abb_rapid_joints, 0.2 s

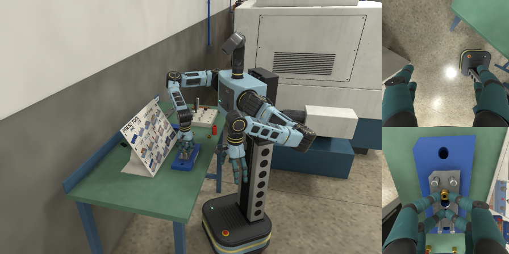R joints 95 7 -109 99 -86 74 -56, 367 37 922, -3 -5 -100, 83 -56 0, 11, tips 19 -15 130, 19 12 130, -19 6 128, -19 -6 128. L joints 121 110 -99 119 -89 113 -79, 299 482 1080, 0 0 -100, 0 -100 0, 112, tips 19 66 131, 19 -66 131, -19 -66 131, -19 66 131. Torso joints 734. Base. Camera 709 1247 1738, -26 -84 -47, -95 31 -3
T_ROB_R: MoveAbsJ [95.1,7.1,-108.6,98.8,-85.9,74.2,-55.9], vmax, fine, tool0;
T_ROB_R: g_MoveTo 10.7;
T_ROB_R: Set_thumb [18.5,-14.6,129.9];
T_ROB_R: Set_index [18.6,12.3,129.8];
T_ROB_R: Set_middle [-18.6,5.8,128.4];
T_ROB_R: Set_ring [-18.6,-6.1,128.4];
T_ROB_L: MoveAbsJ [120.9,109.5,-99.1,119.2,-89.0,112.5,-79.3], vmax, fine, tool0;
T_ROB_L: g_MoveTo 111.7;
T_ROB_L: Set_thumb [18.6,66.1,131.1];
T_ROB_L: Set_index [18.6,-66.1,131.0];
T_ROB_L: Set_middle [-18.6,-66.1,131.0];
T_ROB_L: Set_ring [-18.6,66.1,131.0];
Set_torso [734.4];
Set_base [0.0,0.0,0.0];

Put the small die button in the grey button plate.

T_ROB_R: MoveAbsJ [94.7,6.9,-108.8,98.6,-85.7,73.7,-45.0], vmax, fine, tool0;
T_ROB_R: g_MoveTo 0.0;
T_ROB_R: Set_thumb [18.5,-6.8,127.3];
T_ROB_R: Set_index [18.6,-0.3,124.8];
T_ROB_R: Set_middle [-18.6,-2.5,124.3];
T_ROB_R: Set_ring [-18.6,2.1,124.3];
Set_base [0.0,0.1,0.0];
